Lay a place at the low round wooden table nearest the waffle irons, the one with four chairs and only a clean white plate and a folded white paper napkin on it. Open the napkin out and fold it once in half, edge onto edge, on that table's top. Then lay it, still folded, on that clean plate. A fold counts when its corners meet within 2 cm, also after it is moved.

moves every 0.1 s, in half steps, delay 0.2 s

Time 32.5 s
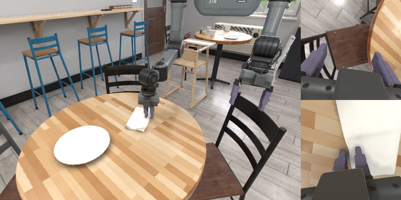C531 R495634431502600499403502523019e532569511 L586590387483595474403489523094e640566475

hold
hold
hold
hold
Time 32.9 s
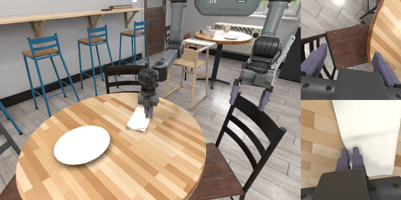C531 R495634431503600500403503523010e532569511 L586590387483595474403489523094e640566475

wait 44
R502502499500500500495
R502502499500500500495
R502502499500500500495
hold
hold
hold
hold
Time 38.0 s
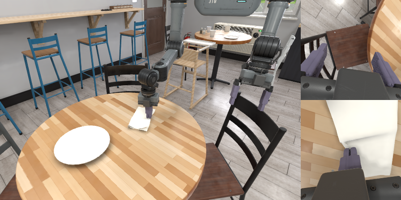C531 R495634431503600500403503523001e532569511 L586590387483595474403489523094e640566475

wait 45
R501488502499500498500
R499472503499500496500
R494462500499500496500
R489460500499500496500
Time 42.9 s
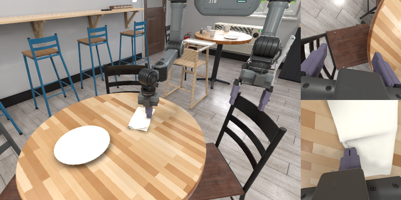C531 R495631431504600499403504523001e532569511 L586590387483595474403489523094e640566475

R492474501499500496500
R498492501
hold
hold
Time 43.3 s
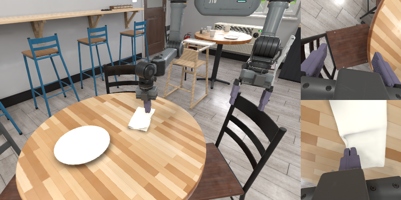C531 R493625431506600498403506523001e532569511 L586590387483595474403489523094e640566475

R500500500500500500523
hold
hold
hold
hold
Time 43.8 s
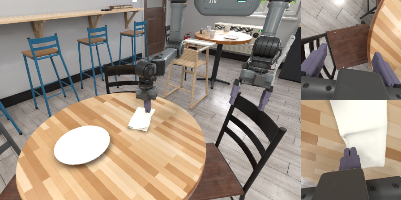C531 R494626431506600498403507523005e532569511 L586590387483595474403489523094e640566475

hold
hold
hold
R509528518502500506500
R517552532504500509500
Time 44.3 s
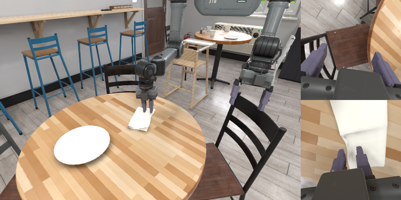C531 R494626431506600498403507523024e532569511 L586590387483595474403489523094e640566475

R515544526
R505518507
R499506496
R499504498
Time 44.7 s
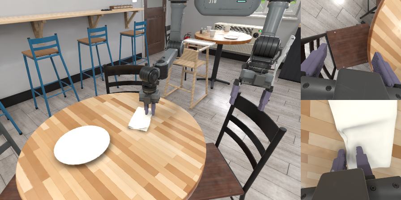C531 R496634436502600500403502523024e533570516 L586590387483595474403489523094e640566475

hold
hold
hold
R501502502500500500488
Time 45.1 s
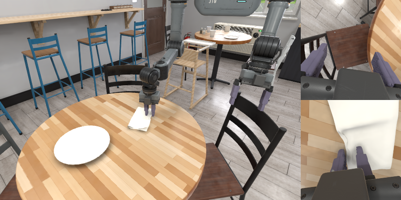C531 R496634436502600500403502523024e533570516 L586590387483595474403489523094e640566475

hold
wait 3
R503502501
hold
hold
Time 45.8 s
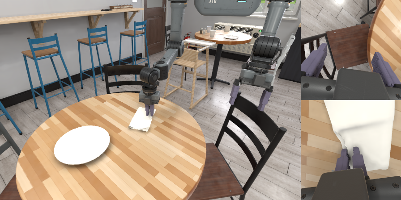C531 R496634436502600500403502523012e533570516 L586590387483595474403489523094e640566475

R501502502500500500494
R501502502500500500494
R503502501500500500494
hold
R500502500
R500502500500500500495
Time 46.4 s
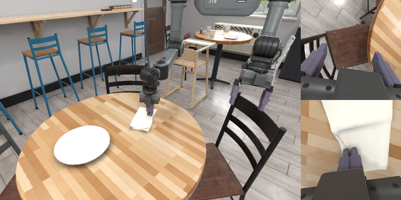C531 R496634436501600500403501523002e533570516 L586590387483595474403489523094e640566475

hold
hold
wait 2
R500490500
R498476501499500498500
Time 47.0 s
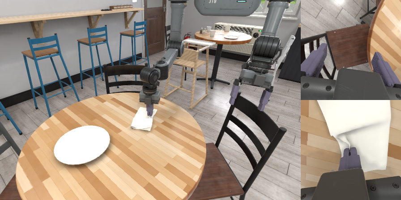C531 R496634436501600500403501523001e533570516 L586590387483595474403489523094e640566475

R494466500500500496500
R490462502500500494500
R486462501497500493500
R481462506497500493500e495498487
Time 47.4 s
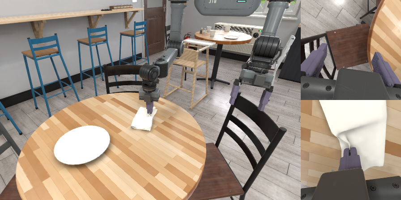C531 R495629436503600500403503523001e532570516 L586590387483595474403489523094e640566475

R473464507498500490500
R464466508498500490500
R458470508497500488500
R455476511497500486500
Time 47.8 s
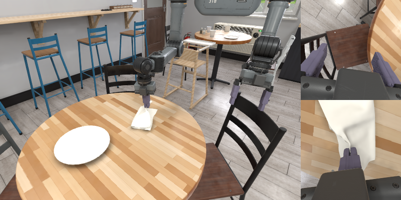C531 R490620437510599497403511523001e532569513 L586590387483595474403489523094e640566475

R453484512497500486500
R451492511497500486500
R449500512499500486500
R449504512497500486500
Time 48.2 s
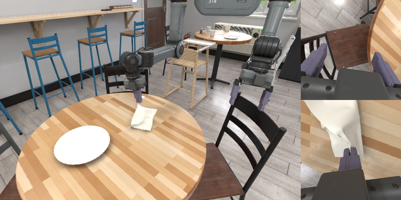C531 R479616440522597495405522522001e530568506 L586590387483595474403489523094e640566475

R449512514497500486500
R453520512497500486500
R457526511497500486500
R462530508497500488500
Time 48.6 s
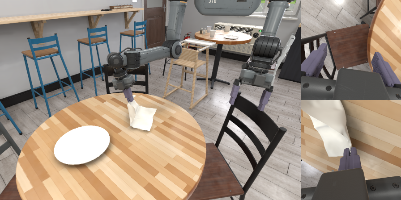C531 R468618442533594492408534522001e523565497 L586590387483595474403489523094e640566475

R471532507497500488500
R475534508497500488500
R481534506497500488500
R486534503496500491500
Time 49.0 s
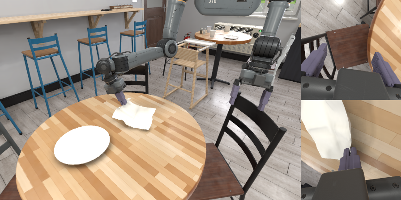C531 R461625444542590491412543521001e516562491 L586590387483595474403489523094e640566475

R492530501497500493500
R496526501499500492500
R498514501
hold
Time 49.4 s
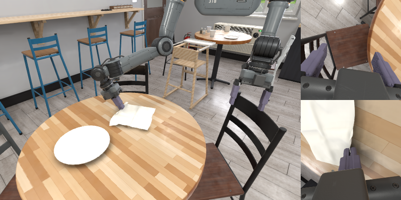C531 R459632444549587489416550520001e510559488 L586590387483595474403489523094e640566475

hold
hold
hold
hold
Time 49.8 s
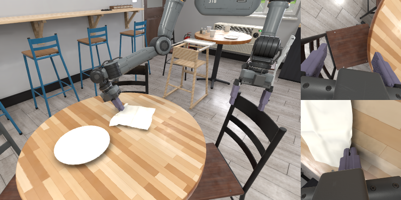C531 R459632445549587489416550520001e509559488 L586590387483595474403489523094e640566475

R502500499500500500514
hold
R500502500
hold
R498500501
hold
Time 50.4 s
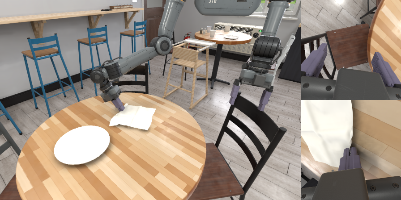C531 R459632444550586489416551520012e510559488 L586590387483595474403489523094e640565475

R490502502500500506503
R484494504503500518500
R483488505507502529500
R491482504510502535500
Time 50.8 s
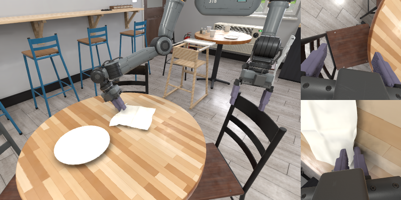C531 R458632445545589490413546520017e511560489 L586590387483595474403489523094e640566475

R498482501510500537500
R498480501508500538500
R497482499508500536500
R500486500509500533500
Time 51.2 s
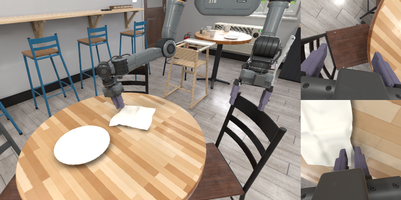C531 R457628445522597495405523522017e519565499 L586590387483595474403489523094e640566475

R500490500506500526500
R500496500503500512500
hold
hold
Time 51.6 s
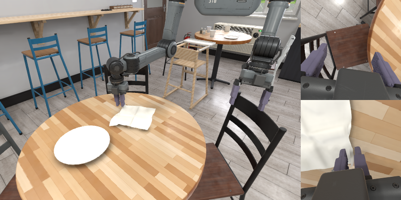C531 R457625445500600500403500523017e519567508 L586590387483595474403489523094e640566475

hold
R529502512501500502496
R554506522500500506500
R551534525
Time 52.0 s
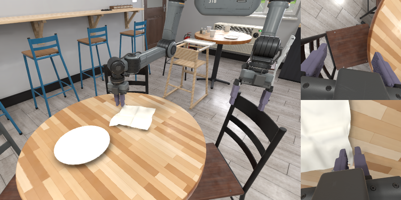C531 R457625445500600500403500523017e521568510 L586590387483595474403489523094e640566475

R528556517
R509542507
R501518502
hold
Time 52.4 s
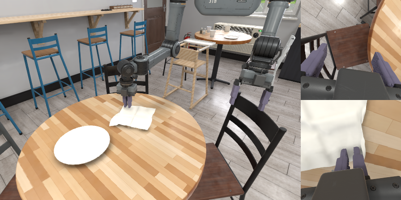C531 R466633450498600500403498523013e527569514 L586590387483595474403489523094e640566475

R500502500500498500506
R500502500
R498502501500500500513
R496502501
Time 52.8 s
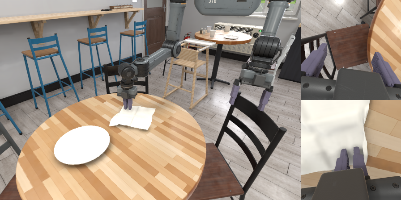C531 R466634450498600500403498522013e528569514 L586590387483595474403489523094e640566475

R494502502502500499519
R494502502
R493502503500500500507
R491502504
